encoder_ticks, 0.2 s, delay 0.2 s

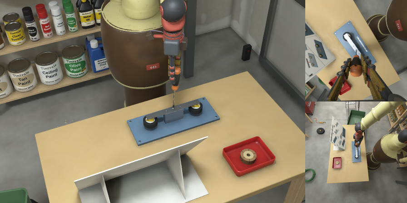R joints -1 -2 38 108 0 35 -62, 472 9 250, 1 0 -100, -89 45 -1, 30. Torso joints 380. Base. Camera 1492 -328 1166, -70 17 -70, 28 96 -4
2038,2026,2484,3274,2051,2449,1339,30,380,0,0,2048

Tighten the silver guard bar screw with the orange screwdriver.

2037,2026,2485,3276,2051,2443,860,21,380,0,0,2048
